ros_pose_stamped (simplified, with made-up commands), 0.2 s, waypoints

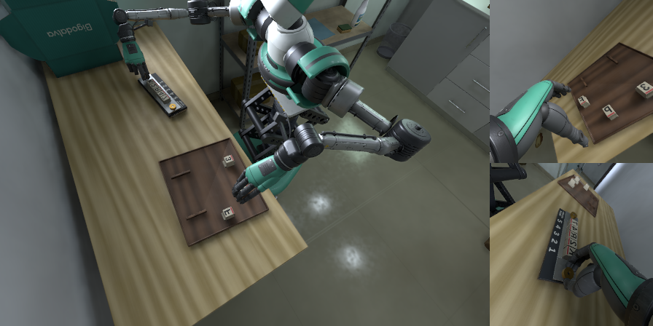R 579 -306 48, 0 1 -100, -3 100 1, 20, tips 14 29 124, 24 65 125, 6 63 124, -10 40 63, -21 39 57. L 383 416 176, 0 -1 -100, -100 1 0, 96, tips 15 12 123, 21 -106 124, 4 -106 125, -13 -107 122, -28 -104 102. Base. Camera 573 638 786, -27 -42 -86, -91 40 9
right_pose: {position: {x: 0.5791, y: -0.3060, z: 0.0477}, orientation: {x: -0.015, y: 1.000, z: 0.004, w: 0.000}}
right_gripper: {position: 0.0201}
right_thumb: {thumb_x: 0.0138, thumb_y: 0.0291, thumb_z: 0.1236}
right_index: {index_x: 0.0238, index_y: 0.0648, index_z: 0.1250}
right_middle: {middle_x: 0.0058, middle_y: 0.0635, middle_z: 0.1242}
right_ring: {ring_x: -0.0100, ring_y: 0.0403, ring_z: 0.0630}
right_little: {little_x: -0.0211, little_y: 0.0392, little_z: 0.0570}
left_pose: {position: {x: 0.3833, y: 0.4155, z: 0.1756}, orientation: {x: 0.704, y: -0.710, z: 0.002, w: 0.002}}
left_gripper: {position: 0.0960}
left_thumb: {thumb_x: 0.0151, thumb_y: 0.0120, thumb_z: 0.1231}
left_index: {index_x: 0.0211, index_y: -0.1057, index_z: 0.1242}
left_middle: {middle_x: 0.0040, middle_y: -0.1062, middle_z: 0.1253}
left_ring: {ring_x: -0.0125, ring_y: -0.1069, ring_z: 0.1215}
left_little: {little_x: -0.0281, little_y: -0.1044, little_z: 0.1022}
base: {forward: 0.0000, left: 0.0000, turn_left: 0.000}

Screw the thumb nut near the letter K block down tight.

right_pose: {position: {x: 0.5782, y: -0.3047, z: 0.0481}, orientation: {x: 0.240, y: 0.971, z: 0.004, w: -0.002}}
right_gripper: {position: 0.0051}
right_thumb: {thumb_x: 0.0169, thumb_y: 0.0446, thumb_z: 0.1197}
right_index: {index_x: 0.0227, index_y: 0.0568, index_z: 0.1230}
right_middle: {middle_x: 0.0059, middle_y: 0.0574, middle_z: 0.1222}
right_ring: {ring_x: -0.0100, ring_y: 0.0404, ring_z: 0.0612}
right_little: {little_x: -0.0201, little_y: 0.0402, little_z: 0.0551}
left_pose: {position: {x: 0.3832, y: 0.4163, z: 0.1754}, orientation: {x: 0.704, y: -0.710, z: 0.002, w: 0.002}}
base: {forward: 0.0000, left: -0.0001, turn_left: 0.000}
